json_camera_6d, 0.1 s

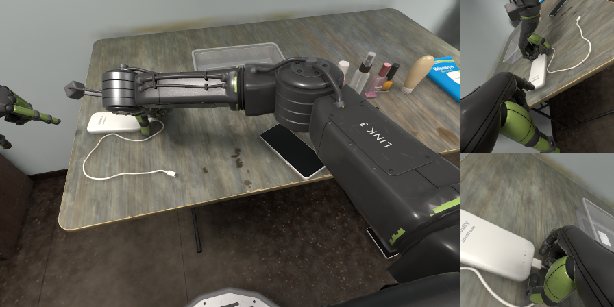R -201 -78 635, -8 57 82, 8 -82 57, 19, tips 16 23 106, 17 71 107, 7 44 74, -10 40 66, -21 39 60. L -440 -48 545, 16 45 88, -90 44 -5, 70, tips 18 10 124, 15 -105 124, 6 -43 75, -10 -40 70, -23 -39 62. Camera 1191, 0 -62 -79
{"right": {"position": [-0.201, -0.078, 0.635], "rotation": [-0.993, -0.112, -0.025, 0.078, -0.816, 0.573], "gripper": 0.019, "thumb": [0.016, 0.023, 0.106], "index": [0.017, 0.071, 0.107], "middle": [0.007, 0.044, 0.074], "ring": [-0.010, 0.040, 0.066], "little": [-0.021, 0.039, 0.060]}, "left": {"position": [-0.440, -0.048, 0.545], "rotation": [0.407, 0.780, -0.475, -0.898, 0.436, -0.055], "gripper": 0.070, "thumb": [0.018, 0.010, 0.124], "index": [0.015, -0.105, 0.124], "middle": [0.006, -0.043, 0.075], "ring": [-0.010, -0.040, 0.070], "little": [-0.023, -0.039, 0.062]}}

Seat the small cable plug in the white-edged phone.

{"right": {"position": [-0.200, -0.082, 0.628], "rotation": [-0.993, -0.112, -0.025, 0.078, -0.816, 0.573], "gripper": 0.020, "thumb": [0.016, 0.022, 0.106], "index": [0.017, 0.072, 0.107], "middle": [0.007, 0.044, 0.074], "ring": [-0.010, 0.040, 0.066], "little": [-0.021, 0.039, 0.060]}, "left": {"position": [-0.440, -0.048, 0.545], "rotation": [0.407, 0.780, -0.476, -0.898, 0.436, -0.055], "gripper": 0.057, "thumb": [0.014, -0.004, 0.124], "index": [0.015, -0.094, 0.126], "middle": [0.006, -0.043, 0.074], "ring": [-0.010, -0.040, 0.066], "little": [-0.021, -0.039, 0.059]}}
